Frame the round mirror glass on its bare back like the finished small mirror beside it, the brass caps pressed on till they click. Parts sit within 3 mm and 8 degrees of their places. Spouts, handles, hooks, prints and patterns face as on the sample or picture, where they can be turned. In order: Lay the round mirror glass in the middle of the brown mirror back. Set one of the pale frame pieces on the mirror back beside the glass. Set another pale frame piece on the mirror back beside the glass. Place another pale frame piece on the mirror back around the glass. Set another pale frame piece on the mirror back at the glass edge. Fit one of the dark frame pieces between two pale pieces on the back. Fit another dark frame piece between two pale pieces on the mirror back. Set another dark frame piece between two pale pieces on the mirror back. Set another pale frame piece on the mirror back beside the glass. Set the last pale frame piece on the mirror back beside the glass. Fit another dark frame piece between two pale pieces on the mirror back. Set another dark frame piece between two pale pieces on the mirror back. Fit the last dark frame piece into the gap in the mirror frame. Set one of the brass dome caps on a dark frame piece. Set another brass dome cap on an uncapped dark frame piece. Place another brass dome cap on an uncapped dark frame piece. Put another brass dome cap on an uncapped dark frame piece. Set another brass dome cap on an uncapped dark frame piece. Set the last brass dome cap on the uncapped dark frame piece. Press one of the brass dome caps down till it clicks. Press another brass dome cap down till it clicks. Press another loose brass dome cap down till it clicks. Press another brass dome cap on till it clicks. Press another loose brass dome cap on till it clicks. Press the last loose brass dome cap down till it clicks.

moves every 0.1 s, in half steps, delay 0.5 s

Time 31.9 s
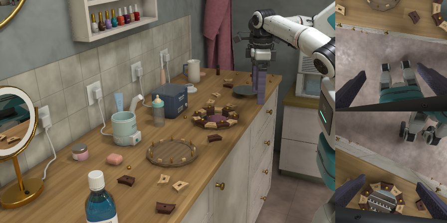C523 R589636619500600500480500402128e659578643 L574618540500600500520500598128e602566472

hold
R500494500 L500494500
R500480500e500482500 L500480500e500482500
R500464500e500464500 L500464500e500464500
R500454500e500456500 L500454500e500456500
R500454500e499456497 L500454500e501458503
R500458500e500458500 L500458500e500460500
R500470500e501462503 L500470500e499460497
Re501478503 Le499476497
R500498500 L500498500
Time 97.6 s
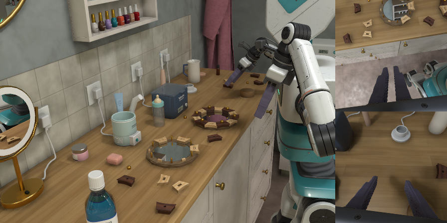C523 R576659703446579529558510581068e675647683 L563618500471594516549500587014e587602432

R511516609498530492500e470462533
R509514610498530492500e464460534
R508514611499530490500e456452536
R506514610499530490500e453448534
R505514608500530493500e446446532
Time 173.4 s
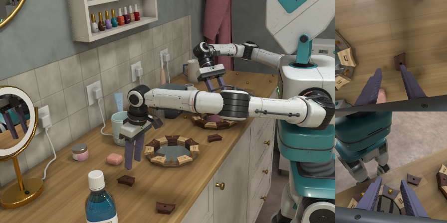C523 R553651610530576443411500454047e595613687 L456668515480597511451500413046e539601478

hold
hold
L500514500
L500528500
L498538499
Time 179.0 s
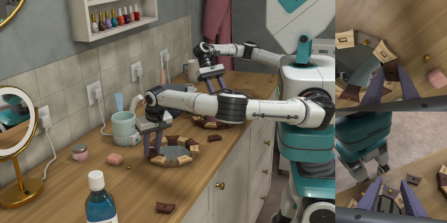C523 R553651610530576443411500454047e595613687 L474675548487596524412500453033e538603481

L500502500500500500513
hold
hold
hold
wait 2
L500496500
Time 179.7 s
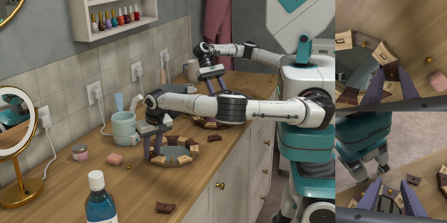C523 R553651610530576443411500454047e595613687 L474677548487596524412500452033e538603481

L500478500
L500460496
L505452470498492496500
L511456438495482492500
L512464413496476491500
L516474404495474490500
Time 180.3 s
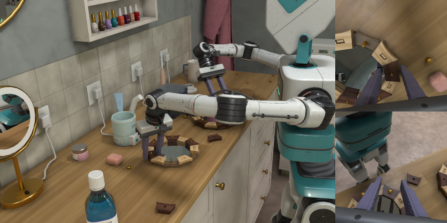C523 R553651610530576443411500454047e595613687 L474677548487596524412500452046e538603481

L515484401493470489500e530484453
L516492404492468490500
L515498401492468490500
L518504397492468490500
L517506399492468490500
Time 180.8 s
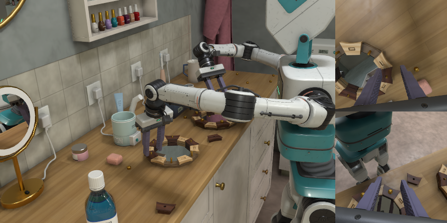C523 R553651610530576443411500454047e595613687 L476665533489597520420503440046e542598474

L515508405492468490500
L514512407491470492500
L515516405491472492500e523504472
L517520406493474493500e523506472
L515524410493476496500e522518469
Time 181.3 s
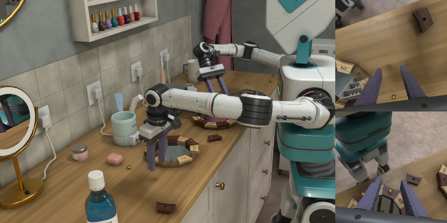C523 R553651610530576443411500454047e595613687 L481664506493599511442505419046e550596462

L512522429493480496500e515524476
L508516453495486497500
L503508476
L500500493497498501500
hold
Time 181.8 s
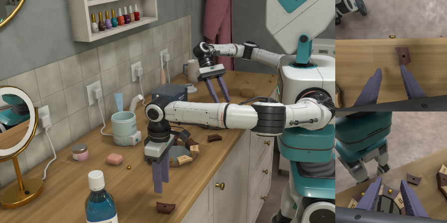C523 R553651610530576443411500454047e595613687 L486669478499600502468502405046e557600451

L501500503500500500500
L500502500
L500514500
L498528499
L498538499
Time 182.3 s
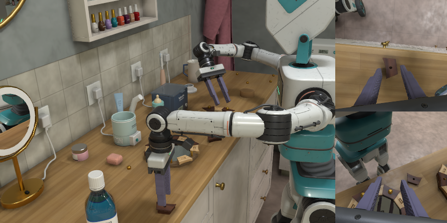C523 R553651610530576443411500454047e595613687 L487671471500600500475500403046e559602449

L500540500
L500532500
L500522500
L500512500
hold
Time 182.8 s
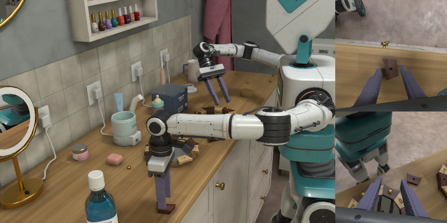C523 R553651610530576443411500454047e595613687 L487675471500600500474500403046e558603449

hold
hold
L500500500500500500492
hold
hold
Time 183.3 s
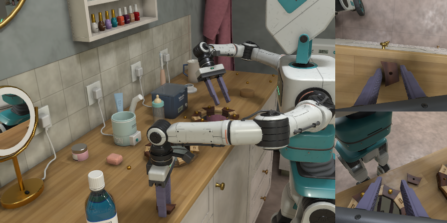C523 R553651610530576443411500454047e595613687 L487682471500600500475500403046e558605448

hold
L500500500500500500492
hold
L500500500500500500492
hold
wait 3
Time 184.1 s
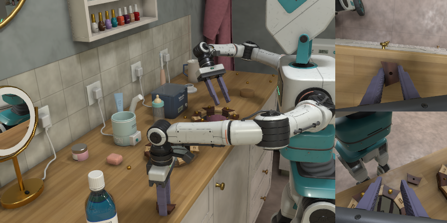C523 R553651610530576443411500454047e595613687 L487682471500600500475500403033e558605448

hold
L499488502
L501468503
L504456512500504500500
L509456523500514500500
L512462534501526498500
L513470539501532498500
L515476547500534500500
L517480551500536500500
L520482555500536500500e496484510
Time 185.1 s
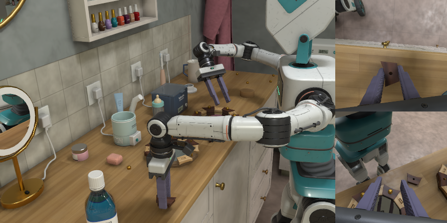C523 R553651610530576443411500454047e595613687 L487675473500600500472500404033e558604448

L521484556500536500500
L519486552501536498500
L516490546501536498500
L515494543500536500500
L514496545500536500500
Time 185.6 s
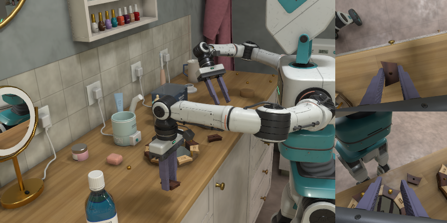C523 R553651610530576443411500454047e595613687 L491667485500600500444500417033e558601450

L515494547501536498500
L518494550501536498500
L518496550502534501500
L518496550502534501500e489490517
L517496548501536498500e489486521
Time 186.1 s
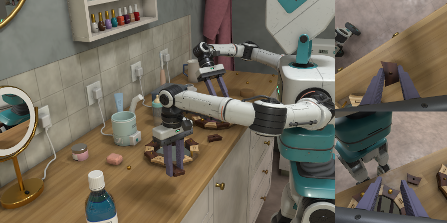C523 R553651610530576443411500454047e595613687 L497664500500600500417500444033e556598453

L517496548500536500500
L517496548500536500500
L516498546500536500500
L515500543500536500500
L516500546502536501500
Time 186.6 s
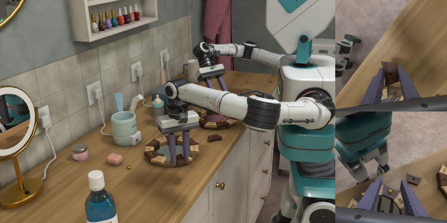C523 R553651610530576443411500454047e595613687 L501663512500600500404500472033e553596457

L517504551501536498500
L520506555501534498500
L520510555500534500500
L519510552502536501500
L515512547502536501500
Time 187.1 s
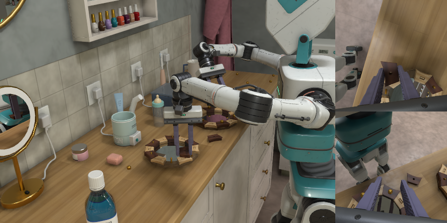C523 R553651610530576443411500454047e595613687 L505663525500600500400500506033e549594463

L513512539500534500500e488494530
L511516531500526500500e489498524
L508524521500514500500
L504524512
L501512506
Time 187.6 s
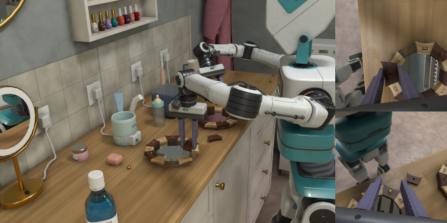C523 R553651610530576443411500454047e595613687 L510665539500600500408500539033e545594471

hold
hold
L501506498498500503500
L501514498497500505500
L500516500
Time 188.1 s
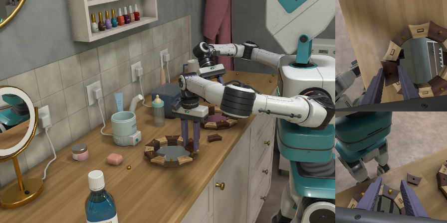C523 R553651610530576443411500454047e595613687 L513670546500600500416500554033e542595477

L500516500499500502500
L501520498
L500522500
L500522500
L500520500
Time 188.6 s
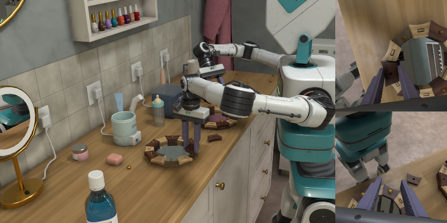C523 R553651610530576443411500454047e595613687 L513672546498600499415499553033e542595477

L500512500
hold
hold
R515500510 L500504500500500500513
R534500521
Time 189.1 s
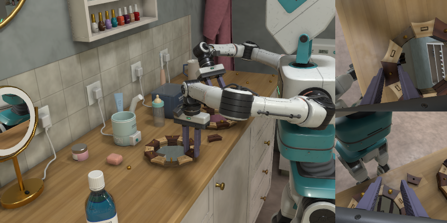C523 R553651610530576443411500454047e595613687 L513677546497600498416499554033e541598477

R554500534
R569500544 L500500500
R574500547 L500482500
R571500545 L502458504499502502500
R556500535 L515446521499512502500
R539500525 L530446545498524503500
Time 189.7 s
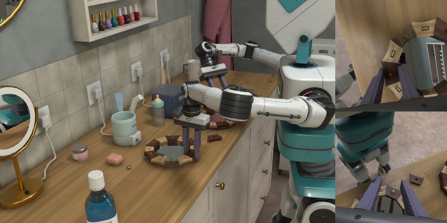C523 R556651612530577443411500454047e599614690 L513678546497600499416499554033e541598477

R519500512 L540460561498532503500e497468546
L544474568497534505500
R500500500 L547488568495536504500
L545498567495536504500
L543504563498536503500
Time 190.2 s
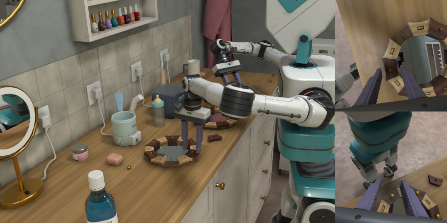C523 R574651624529577443411500454047e619616697 L514671548497600498418498557046e541595478

L541508562498538503500
L544518566496536502500
L546526569495532504500e501500577
Re504492500 L537526557498526503500
L524520537499518502500
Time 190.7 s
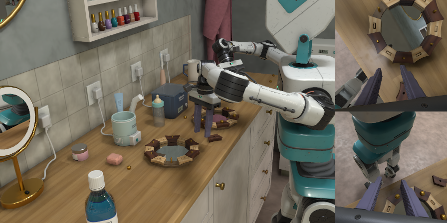C523 R577651625530576443411500454047e621616698 L526664565492600496440498580046e540589493

L513512517500508500500
hold
hold
hold
L498512499500502500500
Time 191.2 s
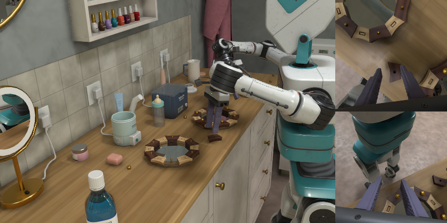C523 R577651625530576443411500453047e621615698 L537669583487599496468500595046e539590511

L497528498500504500500
L497538498
L498542499500502500500
L500534500
L500524500
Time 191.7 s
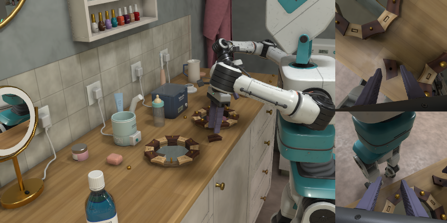C523 R577651625530576443411500454047e622615698 L539671585487599496472500596046e539590514

L500512500
hold
hold
hold
L500500500500500500492
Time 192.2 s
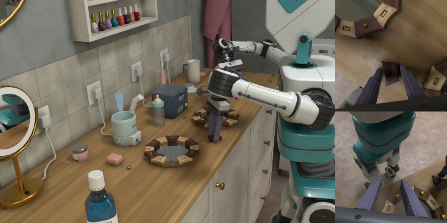C523 R577651625530576443411500454047e622615698 L538681584487599496474500597046e537596515

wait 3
L500500500500500500492
hold
L500500500500500500492
hold
L500500500500500500492
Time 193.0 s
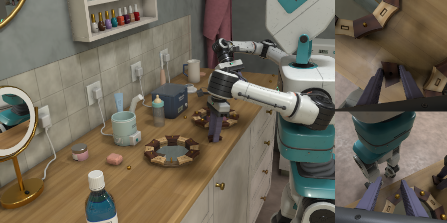C523 R577651625530576443411500454047e622615698 L538681584486599496474500596038e537596515

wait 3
L500486500
L498466499
L489444488500502500500
L472428470500504500500
L452436448500508500500
L437460432498512499500e503488424
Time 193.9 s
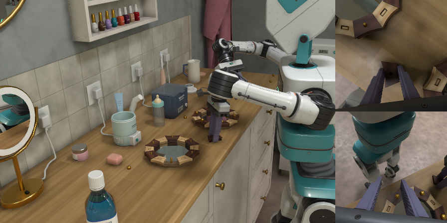C523 R577651625530576443411500454047e622615698 L538681585486599496474500596034e537596515

L428480423498514499500
L424488421500514500500
L423490420499514502500
L423488420499514502500
L424488421499514502500
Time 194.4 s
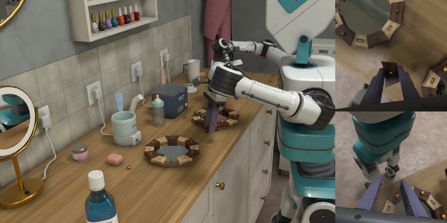C523 R577651625530576443411500454047e622615698 L531666576486599498478499598034e539590501

L425490420499514502500
L428500423497514501500e512512455
L432518428498514499500e508516465
L447534445500510500500
L470540469499506502500
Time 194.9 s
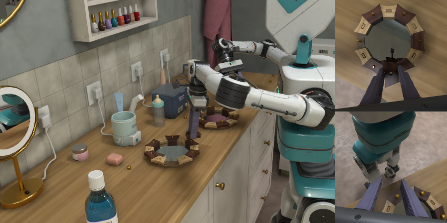C523 R577651625530576443411500454047e622615698 L512663557486599499491499600034e540593484

L489532488
L497516498
hold
hold
L502506501
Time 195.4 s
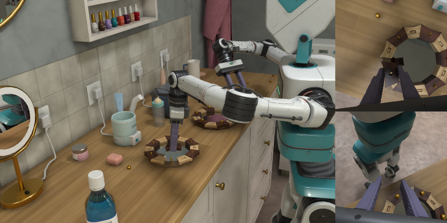C523 R577651625530576443411500454047e622615698 L493666536487599501503499600034e542599472

L502514501
L501518498502500501500
L501516498
L500518500
L500520500
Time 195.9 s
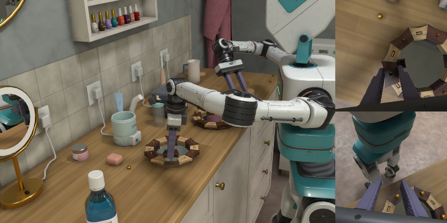C523 R577651625530576443411500454047e622615698 L492670536486599500504500600034e542600472

L500520500
L500518500
L500512500
hold
hold
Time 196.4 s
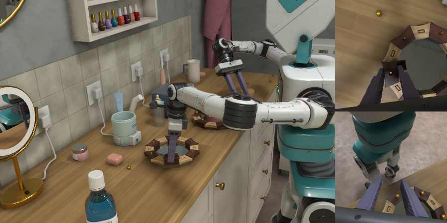C523 R577651625530576443411500454047e622615698 L493675536486599501504499600034e542602471

L500500500500500500510
L500500500500500500508
hold
hold
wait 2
L500496500
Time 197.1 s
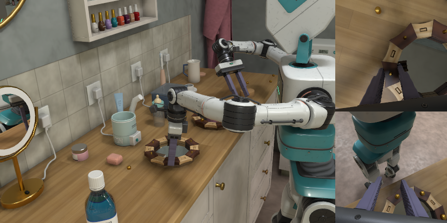C523 R577651625530576443411500454047e622615698 L493678536486599501504500600034e542604471

L500478500
L497458501
L492456502503488499500
L486466500506476499500
L481478500507468500500
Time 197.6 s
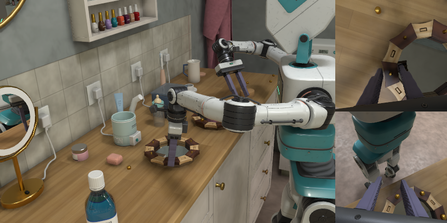C523 R577651625530576443411500454047e622615698 L493678536486599501504499600042e542604471

L481484500507464500500
L480486502507464500500e499490509
L477488502509464501500e499490509
L475490498509464501500
L475490498507462500500
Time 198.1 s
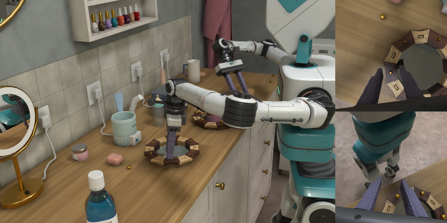C523 R577651625530576443411500454047e622615698 L490668536486599502492497600042e542601472

L476492501508462498500
L477496502508464498500
L479496499508464498500
L481496500508464498500
L481498500510464499500
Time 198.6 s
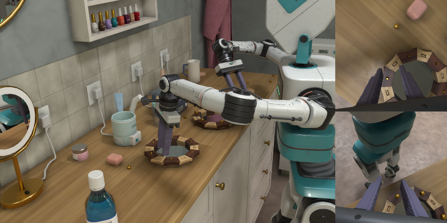C523 R577651625530576443411500454047e622615698 L485665536485599504462490592042e542599474

L480500502510464499500
L479502499508464498500
L478502501508464498500
L478500501508464498500
L478500501509464496500
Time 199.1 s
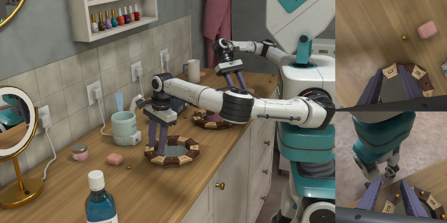C523 R577651625530576443411500454047e622615698 L478664536485599507430484569042e540600477

L478502501509464496500
L480502502508464498500
L481502500508464498500
L481502500508464498500e499494509
L481502500508464498500
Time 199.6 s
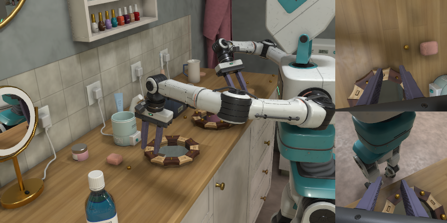C523 R577651625530576443411500454047e622615698 L473664536484598510412481543042e539601479

L481502500508464498500
L483504501508464498500
L483504501508464498500
L479506499509464496500
L474508500510464495500
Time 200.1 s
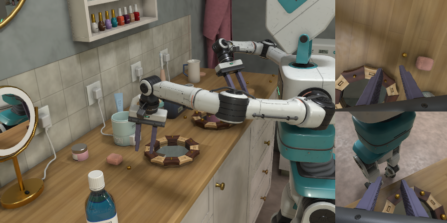C523 R577651625530576443411500454047e622615698 L468664536483598512402482508042e538601481

L471510501510464495500
L474510500509464496500
L476512501509466496500
L474512500509466496500
L477512499509464496500
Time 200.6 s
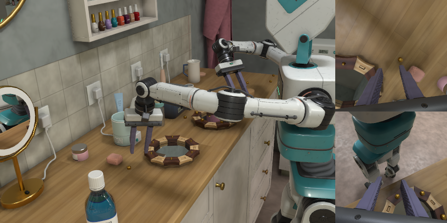C523 R577651625530576443411500454047e622615698 L463665536481597514405486473042e537602484

L479512499509466496500
L484510499507474497500
L489508502506484499500
L494504501503492499500
hold
